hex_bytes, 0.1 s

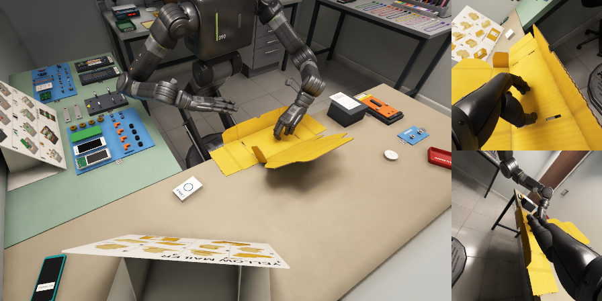R -53 632 778, 33 94 6, 93 -34 17, 28, tips 55 104 74, 27 144 97, 5 150 106, -18 145 98, -40 123 85. L 242 706 769, 0 100 -1, 77 1 63, 52, tips 14 -13 124, 24 -80 126, 6 -80 125, -10 -40 66, -22 -39 60. Base. Camera 1524, 0 73 69, 100 1 0

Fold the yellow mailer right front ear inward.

7F58017FC800800800B678008008008008008008008008008008008008008008008017FC8008008008006DE800800800800800800800800800800800800800800800800800800
